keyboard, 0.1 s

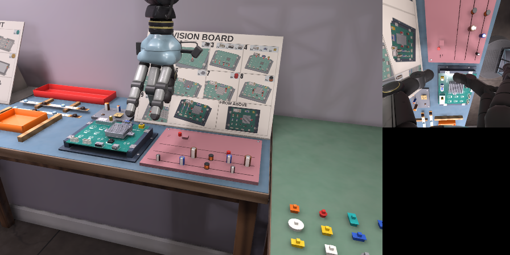R -72 276 719, -1 100 -5, -26 -5 -97, 41, tips 0 -40 166, 30 124 157, 0 25 161, -30 125 157. Camera 379, 1 43 90, 100 -2 0

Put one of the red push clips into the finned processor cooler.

> d6 f4 w2 x14 thumb 0 3 0 middle 0 1 0
